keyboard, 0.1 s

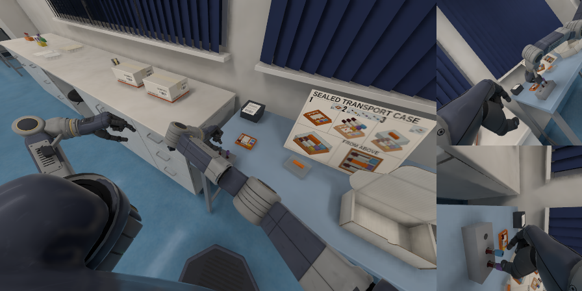R 6 490 434, 67 74 -6, 9 0 100, 14, tips 15 27 124, 15 67 125, 6 44 74, -10 40 66, -22 39 60. L -344 390 400, 57 78 26, -71 62 -32, 23, tips 15 -20 124, 15 -73 125, 6 -43 74, -10 -41 66, -21 -39 60. Base. Head 20 48. Camera 596, 0 75 66, 100 0 0

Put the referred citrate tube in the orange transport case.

R> a1 f10
